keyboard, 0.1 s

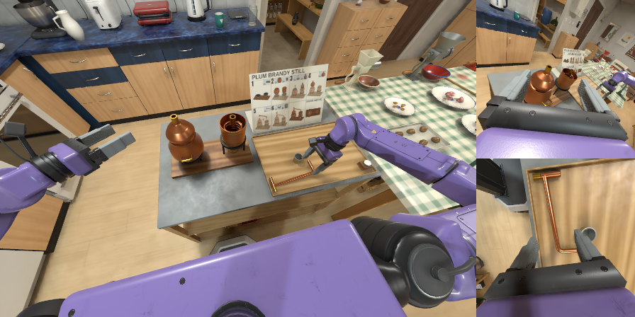R 304 574 337, -25 97 -8, -31 0 95, 70. L -318 319 279, 52 19 84, 85 -24 -47, 94. Base. Camera 1449, 0 84 54, 100 0 0

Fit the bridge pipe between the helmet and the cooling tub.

R> f7 s1
